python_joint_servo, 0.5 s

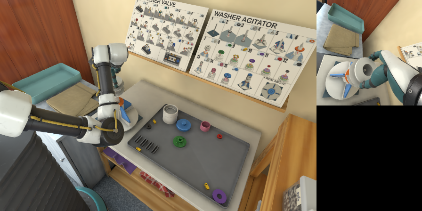R joints 21 39 114 57 -91 -11, 483 -319 297, 1 1 -100, 84 55 1, 86, tips 15 -2 125, 24 98 126, 7 99 125, -10 43 56, -22 42 51. Torso joints 426. Base. Camera -237 -586 820, 73 3 -68, 7 -100 3
arm.servo_j([0.371, 0.677, 1.982, 0.993, -1.597, -0.200])
arm.gripper.move(0.086)
arm.move_thumb(0.015, -0.002, 0.125)
arm.move_index(0.024, 0.098, 0.126)
arm.move_middle(0.007, 0.099, 0.125)
arm.move_ring(-0.010, 0.043, 0.056)
arm.move_little(-0.022, 0.042, 0.051)
torso.move(0.426)
base.move(0.000, 0.000, 0.000)

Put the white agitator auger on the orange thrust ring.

arm.servo_j([0.296, 0.629, 1.935, 0.931, -1.517, -0.274])
arm.gripper.move(0.071)
arm.move_thumb(0.018, 0.046, 0.120)
arm.move_index(0.022, 0.071, 0.126)
arm.move_middle(0.006, 0.073, 0.123)
arm.move_little(-0.021, 0.041, 0.052)
